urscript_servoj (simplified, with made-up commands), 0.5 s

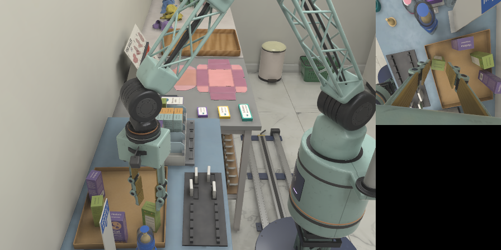R joints -25 32 109 0 39 135, 676 304 128, 0 0 -100, 94 -34 0, 51. Torso joints 63. Camera 556 1067 914, 1 -83 -56, -100 -1 0
servoj([-0.4404, 0.5602, 1.8975, -0.0019, 0.6889, 2.3551])
rq_move(181)
set_torso([0.063])

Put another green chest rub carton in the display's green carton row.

servoj([-0.4398, 0.5884, 1.9186, 0.0030, 0.6337, 2.3575])
rq_move(195)
